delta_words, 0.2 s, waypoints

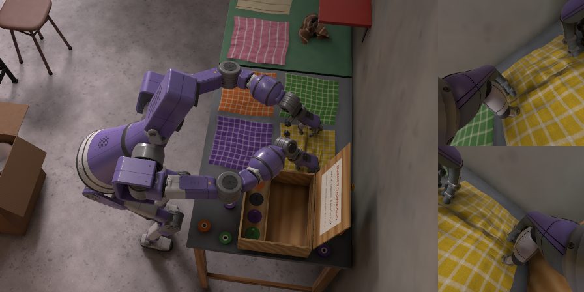R 353 1788 895, 2 100 0, 99 -2 -14, 32, tips 15 14 124, 21 57 126, 4 64 125, -12 56 122. L 378 1787 1069, 2 100 0, -99 2 14, 30, tips 15 -19 124, 21 -58 126, 4 -70 125, -12 -56 122. Base. Camera 2583, -1 87 49, 100 1 0

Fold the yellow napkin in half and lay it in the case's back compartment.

R left 1 down 4 tipaway 0 close 6t501506499i500493499m500500500r500496500 L left 1 down 5 tipaway 0 close 6t500493499i500508497m500502499r500501500
